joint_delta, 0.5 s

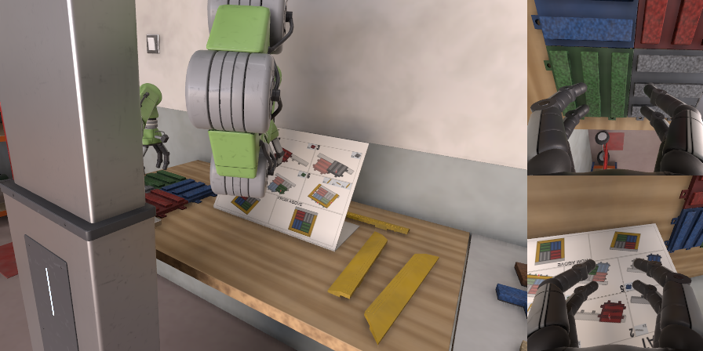R joints -29 -49 75 99 48 -131 -10, 378 -32 966, 31 17 -93, 3 98 19, 53, tips 19 -35 147, 18 35 146, -18 35 146, -18 -35 146. L joints 39 -25 67 64 50 -135 12, 368 435 850, 0 0 -100, -100 -1 0, 81, tips 18 48 147, 18 -48 147, -18 -48 147, -18 48 146. Torso joints 716. Base. Camera -383 -544 1227, 80 52 -31, 56 -82 6

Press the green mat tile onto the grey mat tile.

R500500500500500500500501t500500500i500500500m500500500r500500500 L514475507518502496489501t500500500i500500500m500500500r500500500 B500500500
